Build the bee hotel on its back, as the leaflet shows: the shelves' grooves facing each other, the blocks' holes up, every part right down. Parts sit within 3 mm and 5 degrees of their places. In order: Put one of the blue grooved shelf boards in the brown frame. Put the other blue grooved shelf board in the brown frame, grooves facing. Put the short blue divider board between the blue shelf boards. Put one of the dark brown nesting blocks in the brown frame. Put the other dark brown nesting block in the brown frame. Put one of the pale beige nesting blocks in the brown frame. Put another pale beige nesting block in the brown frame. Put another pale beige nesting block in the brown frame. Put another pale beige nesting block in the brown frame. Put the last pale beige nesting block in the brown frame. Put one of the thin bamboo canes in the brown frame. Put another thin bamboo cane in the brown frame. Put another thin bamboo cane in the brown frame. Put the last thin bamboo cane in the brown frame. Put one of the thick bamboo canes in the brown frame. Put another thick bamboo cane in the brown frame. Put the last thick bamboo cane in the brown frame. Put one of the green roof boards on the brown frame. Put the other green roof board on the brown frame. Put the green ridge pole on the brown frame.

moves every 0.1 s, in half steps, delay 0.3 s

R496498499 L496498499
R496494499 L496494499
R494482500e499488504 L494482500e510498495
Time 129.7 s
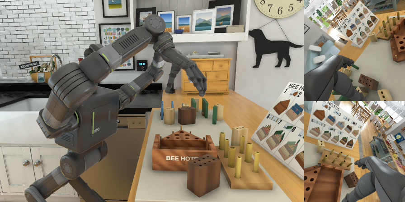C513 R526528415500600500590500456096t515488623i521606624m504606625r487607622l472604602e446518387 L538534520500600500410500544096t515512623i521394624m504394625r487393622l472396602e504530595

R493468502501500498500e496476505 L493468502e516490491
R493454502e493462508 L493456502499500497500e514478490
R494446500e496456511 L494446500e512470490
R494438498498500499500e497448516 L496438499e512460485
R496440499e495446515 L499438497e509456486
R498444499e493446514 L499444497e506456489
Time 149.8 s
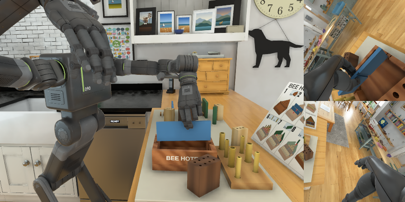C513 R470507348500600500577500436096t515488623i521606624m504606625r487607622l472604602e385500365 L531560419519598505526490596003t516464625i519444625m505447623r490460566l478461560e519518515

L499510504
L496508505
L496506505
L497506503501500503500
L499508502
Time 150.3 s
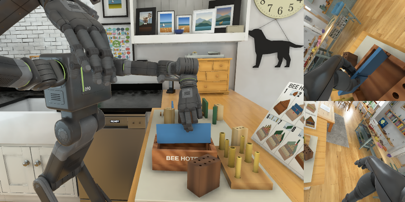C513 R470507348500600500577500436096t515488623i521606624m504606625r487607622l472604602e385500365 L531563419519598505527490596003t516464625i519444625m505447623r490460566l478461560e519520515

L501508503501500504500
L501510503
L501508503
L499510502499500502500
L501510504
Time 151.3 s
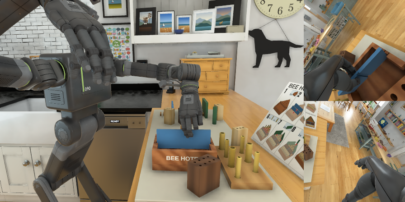C513 R470507348500600500577500436096t515488623i521606624m504606625r487607622l472604602e385500365 L531568419515599505527491596003t516464625i519444625m505447623r490460566l478461560e519523515

L499510504
L499510504
L499510504
L499510504
L499510504e499502496
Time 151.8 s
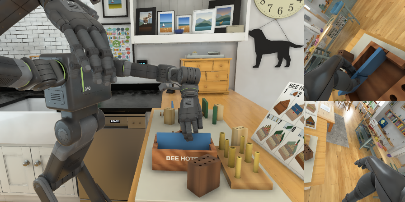C513 R470507348500600500577500436096t515488623i521606624m504606625r487607622l472604602e385500365 L531571419516599505527490596003t516464625i519444625m505447623r490460566l478461560e519525515

L499510502e499498497
L499506502
L499502502
hold
hold
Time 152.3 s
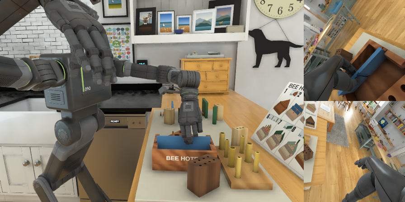C513 R470507348500600500577500436096t515488623i521606624m504606625r487607622l472604602e385500365 L531574419516599505527490596003t516464625i519444625m505447623r490460566l478461560e518525515

L499498504t498481493i500507497m499502499
Lt500499500i500501500m500501500
Lt500501500i500499500m500499500
Lt500502500i500499500m501499500
Lt500502500i500498500m500498500
Li499497500m500498500
Lt499506499i501493500m500493500
L499494504t499504499i503494500m501494501
L499482504i503497500m501495501
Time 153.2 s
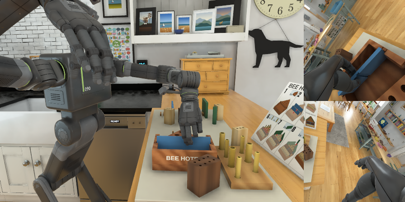C513 R470507348500600500577500436096t515488623i521606624m504606625r487607622l472604602e385500365 L531574419516599505527490596009t516467625i519442625m505444624r490460566l478461560e518525515

L499466502t499500500i503500500
L499446502
L499430502i502500500m500499500
L499422504
L499424504
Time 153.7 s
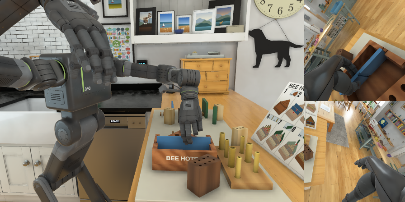C513 R470507348500600500577500436096t515488623i521606624m504606625r487607622l472604602e385500365 L531570419516599505527491596019t515471625i522436625m506437625r490460566l478461560e519523515

L499438504
L499454502
L499476502
L499488502
hold
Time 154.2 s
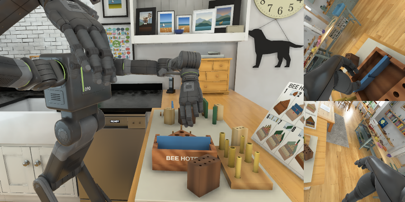C513 R470507348500600500577500436096t515488623i521606624m504606625r487607622l472604602e385500365 L531554419516599505527491596020t515471625i524436625m506436625r490460566l478461560e519516514

hold
B500498502
B502491507
B504482515
B506473522
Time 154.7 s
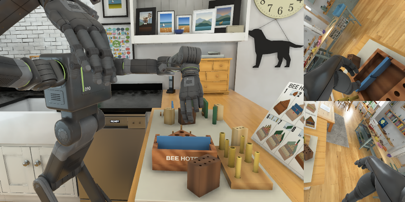C513 R470507348500600500577500436096t515488623i521606624m504606625r487607622l472604602e385500364 L532552419515599505527491596020t515471625i524436625m506436625r490460566l478461560e518515514

B508465529
B510457535
B511451540
B512447543
L499498504 B513445546
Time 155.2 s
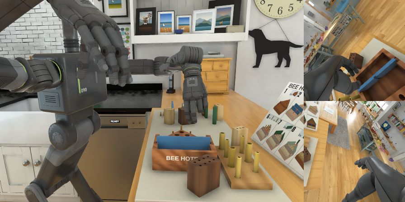C513 R480507338500600500582500443096t515488623i521606624m504606625r487607622l472604602e394500347 L534552414515599507518491598020t515471625i524436625m506436625r490460566l478461560e513515507

B513445546
B513445545
B513448543
B511453539
B509458535
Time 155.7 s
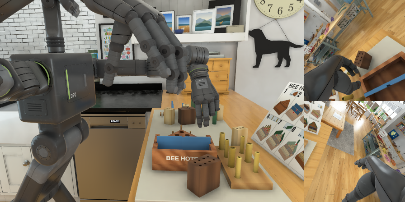C513 R502507319500600500591500459096t515488623i521606624m504606625r487607622l472604602e413500316 L542552404514599509500490600020t515471625i524436625m506436625r490460566l478461560e505515494

B508466528
B506474521
B503483514
hold
hold
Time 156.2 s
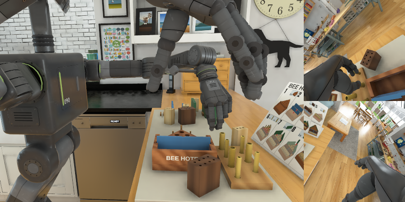C513 R516507311500600500595500469096t515488623i521606624m504606625r487607622l472604602e430500296 L547552400513599511490490599020t515471625i524436625m506436625r490460566l478461560e500515485

hold
hold
hold
hold
hold
